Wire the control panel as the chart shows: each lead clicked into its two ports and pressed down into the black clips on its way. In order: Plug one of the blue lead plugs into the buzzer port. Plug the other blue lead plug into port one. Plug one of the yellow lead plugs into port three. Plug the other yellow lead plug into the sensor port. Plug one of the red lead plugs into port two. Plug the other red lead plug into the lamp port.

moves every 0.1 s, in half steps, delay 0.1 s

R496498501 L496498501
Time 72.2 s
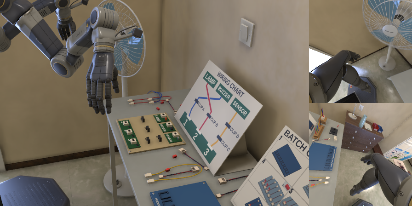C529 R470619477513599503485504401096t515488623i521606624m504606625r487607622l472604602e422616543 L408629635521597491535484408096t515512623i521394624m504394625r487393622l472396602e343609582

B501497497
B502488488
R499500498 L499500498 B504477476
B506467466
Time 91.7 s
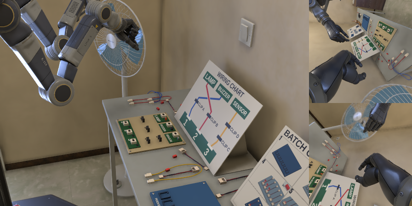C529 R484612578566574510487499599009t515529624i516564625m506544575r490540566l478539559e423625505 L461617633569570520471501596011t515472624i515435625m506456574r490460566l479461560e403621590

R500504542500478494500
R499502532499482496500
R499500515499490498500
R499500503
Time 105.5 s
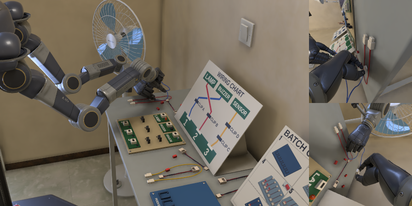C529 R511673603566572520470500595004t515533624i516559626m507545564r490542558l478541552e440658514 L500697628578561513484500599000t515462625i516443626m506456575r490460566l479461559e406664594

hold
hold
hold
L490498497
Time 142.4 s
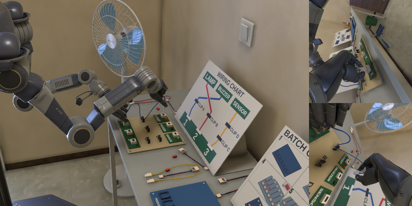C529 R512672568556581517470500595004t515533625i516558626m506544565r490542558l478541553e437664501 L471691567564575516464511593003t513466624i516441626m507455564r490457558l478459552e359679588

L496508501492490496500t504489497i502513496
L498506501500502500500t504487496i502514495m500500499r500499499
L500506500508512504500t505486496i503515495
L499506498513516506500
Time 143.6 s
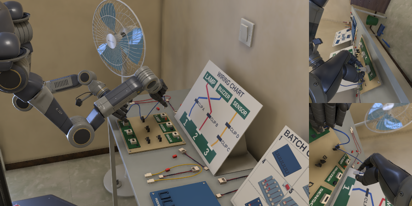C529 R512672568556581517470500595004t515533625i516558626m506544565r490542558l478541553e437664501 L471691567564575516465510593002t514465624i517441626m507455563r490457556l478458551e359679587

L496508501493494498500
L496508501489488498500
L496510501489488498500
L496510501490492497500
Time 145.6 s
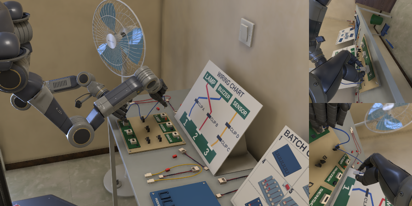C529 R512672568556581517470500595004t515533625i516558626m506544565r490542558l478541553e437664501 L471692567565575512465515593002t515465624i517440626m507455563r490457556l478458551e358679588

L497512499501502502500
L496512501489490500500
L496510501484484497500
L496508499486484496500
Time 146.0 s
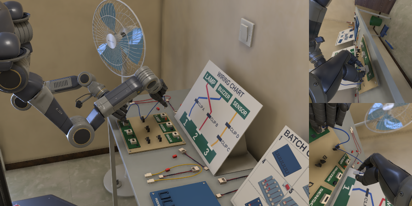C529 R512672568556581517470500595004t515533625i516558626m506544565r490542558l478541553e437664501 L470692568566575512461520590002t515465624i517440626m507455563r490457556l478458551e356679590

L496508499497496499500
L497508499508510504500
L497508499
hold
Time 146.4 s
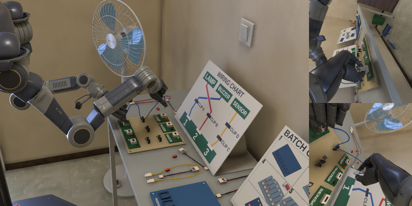C529 R512672568556581517470500595004t515533625i516558626m506544565r490542558l478541553e437664501 L470693568566574512463519591002t515465624i517440626m507455563r490457556l478458551e356679590

L497508499501502502500
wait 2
L497506499t506490497i501512496
Lt502497499i500504499
L497504499t500501500i500499500
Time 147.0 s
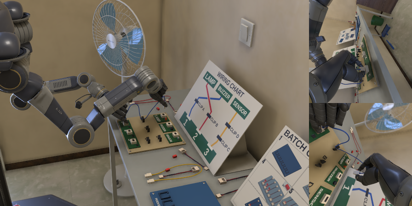C529 R512672568556581517470500595004t515533625i516558626m506544565r490542558l478541553e437664501 L470693568566574511463519591002t515465624i516440626m507455563r490457556l478458551e356679589

L497502499t500502500i500498500
L497496499t500503500i500497500
L497492499t501504500i500496500
L498488501t501510500i500492499m500501505r500502504l501502502
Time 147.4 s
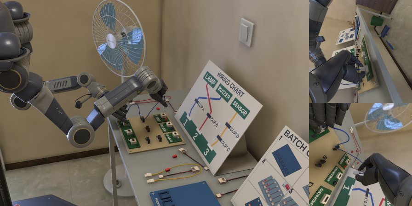C529 R512672568556581517470500595004t515533625i516558626m506544565r490542558l478541553e437664501 L470692567565575511463518591007t515468624i516437626m507455563r490457556l478458551e356679589

L497486499501500502500t500507500i499493499m500502507r500501503l500501503
L490474495505504509500t500505500i499496499m499502508r500502507l501502506
R499502498 L480462492510508518500i499499500m499500506r500500504
R504514494 L475454494515512524500m499499505r500500504l500500503
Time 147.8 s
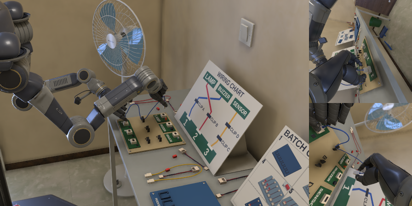C529 R512672568556581517470500595004t515533625i516558626m506544565r490542558l478541553e437664501 L468687567560579512465512593016t515475624i515430625m506457571r490459562l479460557e361679587

R512526492501500502500 L471448497517514524500m500500502r500500502l500500502e569494450
R518538490 L468440518514508514500m500499502r500500502l500500502
R519544489501502502500 L468434541508504504500
R513544493 L483438565505502496500r500500501
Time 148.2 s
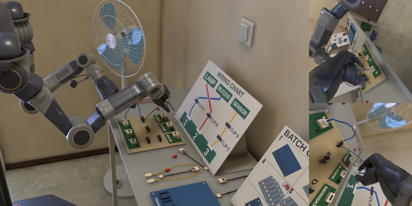C529 R516680566555582517471500596004t515533625i516558626m506544565r490542558l478541553e436665500 L461675571553583516470500596017t515476624i515430626m506457574r490459564l478460559e372678579

R508538497 L503448580504500494500r500501501
R504534499 L528466579
R502526499 L547484573499500498500r500501501
R500514500 L550494563
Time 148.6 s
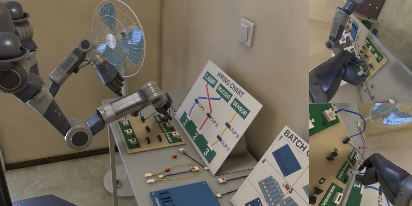C529 R517688566555582517471500596004t515533625i516558626m506544565r490542558l478541553e435666499 L467667587555582517471500596017t515476624i515430625m506456574r490460566l478460559e386674577

L545496554
L537496544
L530496536e539480503
L516496522
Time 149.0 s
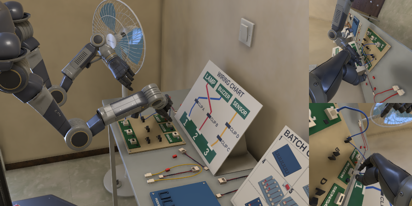C529 R517688566555582517471500596004t515533625i516558626m506544565r490542558l478541553e435666499 L476666598555582517471500596017t515476624i515430625m506456574r490460566l478460559e397669579

L503498508502500499500
L497500499
hold
hold
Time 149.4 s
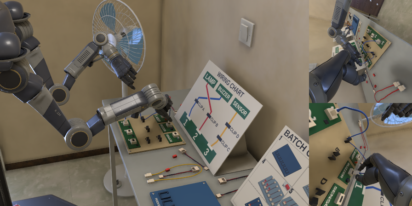C529 R517688566555582517471500596004t515533625i516558626m506544565r490542558l478541553e435666499 L476666599556581517471499596017t515476624i515430625m506456574r490460566l478460559e398669579

hold
R499500498504498499500
R499500496509498495500
R497504497509500495500
R497504499508500497500
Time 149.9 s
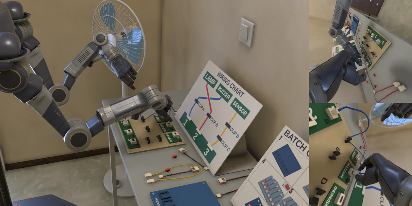C529 R517688566556580521470496595004t515533625i516558626m506544565r490542558l478541553e433667498 L476666599556581517471499596017t515476624i515430625m506456574r490460566l478460559e398669579

R499504498
R499504498
R497504499
hold
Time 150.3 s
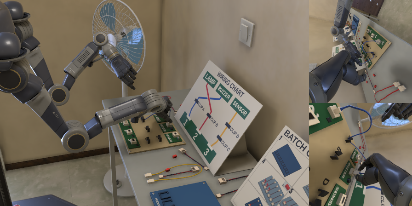C529 R517689566557579523470494595003t515533624i516558626m506544565r490542558l478541553e432667498 L476666599556581517471499596017t515476624i515430625m506456574r490460566l478460559e398669579

hold
hold
hold
R498502501502502499500
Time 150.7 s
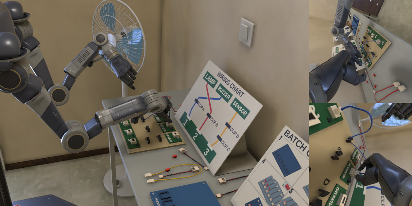C529 R517690566557579523470494595003t515533624i516558626m506544565r490542558l478541553e432667498 L476666599556581517471499596017t515476624i515430625m506456574r490460566l478460559e398669579

R498504501504504501500i501490497
R497506499507510502500t501509497i501489496m500501499r500500499l500500499
R499506496510514503500t502511497i502487496l500501499
R499506496511514502500t503512496i503486495m500501498r500501498l500501498
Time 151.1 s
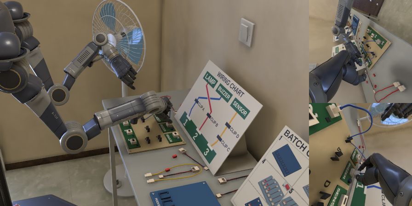C529 R517690565558578523475490596003t514533624i516558626m506545565r490542558l478541552e430669498 L476666599556581517471499596017t515476624i515430625m506456574r490460566l478460559e398669579

R499508498510510503500t503514496i502485495
R499508498500500500500t504515496i503483494
R498506501491488499500i502484494
R498506501487482498500
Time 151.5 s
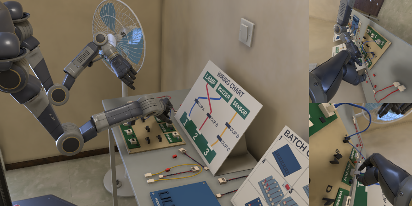C529 R517690565558578524478487597003t513534624i516558626m506545563r490543556l478542551e429669498 L476666599556581517471499596017t515476624i515430625m506456574r490460566l478460559e398669579

R498506501487484498500
R498506501496496499500
R497506499505510502500
R497506497508510504500
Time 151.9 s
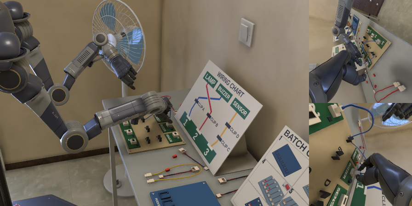C529 R517690566558578523472492596003t514534624i516558626m506545563r490543556l478542551e431668498 L476666599556581517471499596017t515476624i515430625m506456574r490460566l478460559e398669579

hold
hold
hold
R497506499503506501500
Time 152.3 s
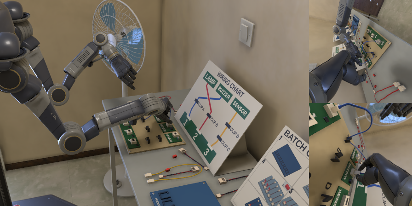C529 R517690565557578524476489596003t513534624i516558626m506545563r490543556l478542551e430669498 L476666599556581517471499596017t515476624i515430625m506456574r490460566l478460559e398669579

R497508497507510502500
R497508497508510504500
R497510499505508502500
R497510499498498501500t506515495
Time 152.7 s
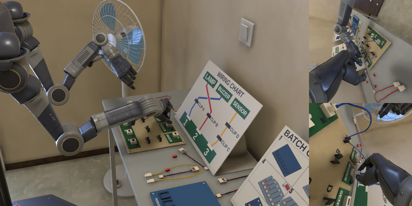C529 R517691565558578524482484597003t513534624i516558626m506545563r490543556l478542551e427670498 L476666599556581517471499596017t515476624i515430625m506456574r490460566l478460559e398669579

R498508501489486500500
R498508501484480497500
R496508501486480496500
R497508499496496501500
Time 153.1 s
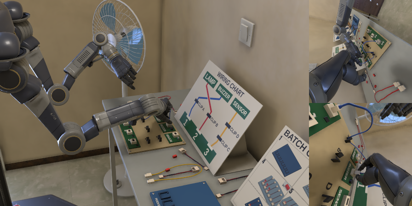C529 R517691565558578524472491596003t515534624i516558626m506545563r490543556l478542551e431668498 L476666599556581517471499596017t515476624i515430625m506456574r490460566l478460559e398669579

R497508499506510504500
R497508499508510504500
hold
hold
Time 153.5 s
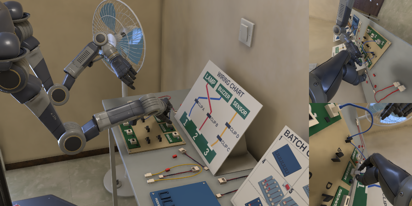C529 R517691565557578524476488596003t515534624i516558626m506545563r490543556l478542551e430669498 L476666599556581517471499596017t515476624i515430625m506456574r490460566l478460559e398669579

R497508499505508502500
R497510499508512504500
R497510499501502502500
R496510501491488499500
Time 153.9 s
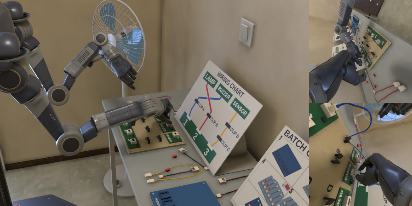C529 R517691565558578524481484597003t514534624i516558626m506545563r490543556l478542551e428670498 L476666599556581517471499596017t515476624i515430625m506456574r490460566l478460559e398669579

R496512501487482498500
R498512501489484498500
R497514499498496501500
R497514497506508504500
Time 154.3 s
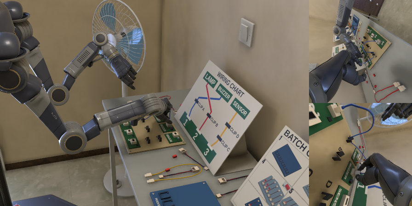C529 R517691566557578525471491595003t514534624i516558626m506545563r490543556l478542551e431668498 L476666599556581517471499596017t515476624i515430625m506456574r490460566l478460559e398669579

R497514497510516505500
R497514497510516505500
R497510499503502501500
R498508501494490500500
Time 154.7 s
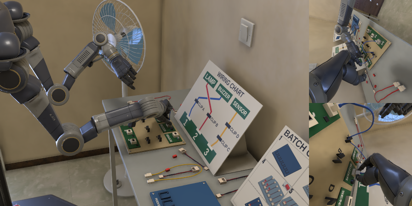C529 R517692565558578525480484597003t514534624i516558626m506545563r490543556l478542551e428670497 L476666599556581517471499596017t515476624i515430625m506456574r490460566l478460559e398669579

R498508501492490501500
hold
hold
Rt504510497i502487496 Lt500497500i499504500
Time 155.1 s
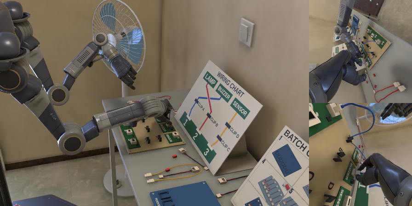C529 R517692565557578525475488596003t514534624i516558626m506545563r490543556l478542551e430669498 L476666599556581517471499596017t515476624i515430625m506456574r490460566l478460559e398669579

R497506499t501504499i500496499 Lt500496500i499505500
R497504499t500499500i500501500
R498502501t500498500i500502500 Lt501496500i501505499
R498498501t501496500i500503499 Lt500499501i500501500
